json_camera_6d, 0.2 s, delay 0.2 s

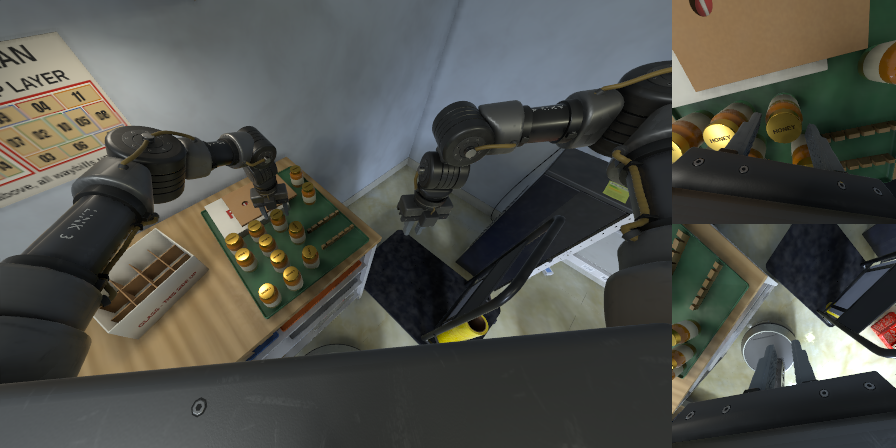R 207 15 608, 0 58 82, 100 -7 5, 22. L -214 -37 802, 0 57 82, 97 -19 13, 62. Base. Head -5 55. Camera 728, 0 -57 -82
{"right": {"position": [0.207, 0.015, 0.608], "rotation": [-0.085, -0.814, 0.575, 0.996, -0.067, 0.052], "gripper": 0.022}, "left": {"position": [-0.214, -0.037, 0.802], "rotation": [-0.228, -0.798, 0.558, 0.974, -0.186, 0.131], "gripper": 0.062}, "base": [0.000, 0.000, 0.000], "head": [-0.081, 0.959]}

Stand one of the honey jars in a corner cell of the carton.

{"right": {"position": [0.207, 0.015, 0.608], "rotation": [-0.085, -0.814, 0.575, 0.996, -0.067, 0.052], "gripper": 0.022}, "left": {"position": [-0.213, -0.038, 0.802], "rotation": [-0.228, -0.799, 0.557, 0.974, -0.187, 0.131], "gripper": 0.034}, "base": [0.000, 0.000, 0.000], "head": [-0.081, 0.959]}
